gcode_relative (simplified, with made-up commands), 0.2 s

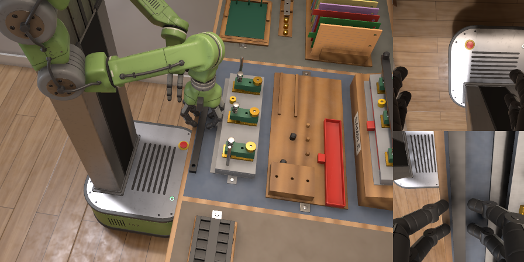R 266 -135 835, 0 0 -100, 100 0 0, 23, tips 18 -20 146, 18 20 147, -18 19 146, -18 -19 146. L 126 179 603, 0 0 -100, 0 -100 0, 126, tips 18 74 147, 18 -74 147, -18 -74 147, -18 74 147. Base. Camera 357 -750 1692, -10 55 -83, 99 17 -1

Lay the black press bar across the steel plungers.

T1 G91 G1 X0.0 Y0.0 Z0.0 A0.0 B0.0 C0.0 S14.5
T1 M100 (thumb) 0.0 4.2 -0.1
T1 M100 (index) 0.0 -5.2 0.3
T1 M100 (middle) 0.0 -5.3 0.0
T1 M100 (ring) 0.0 4.0 0.0
